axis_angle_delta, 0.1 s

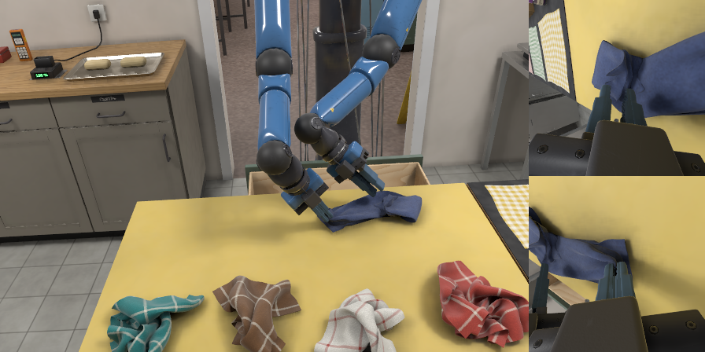R 572 -119 836, -16 50 -85, 36 -77 -53, 3. L 512 13 864, 23 70 -67, -21 -64 -74, 17. Base. Camera 1492 -210 1547, -84 -4 -54, -1 100 -7

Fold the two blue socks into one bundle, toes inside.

right position: 0.0 0.0 0.0; gripper: 0.0
left position: 0.1 0.2 1.7; rotation: -0.96 0.28 0.00 7.3; gripper: 2.0
base: 0.0 0.0 0.0
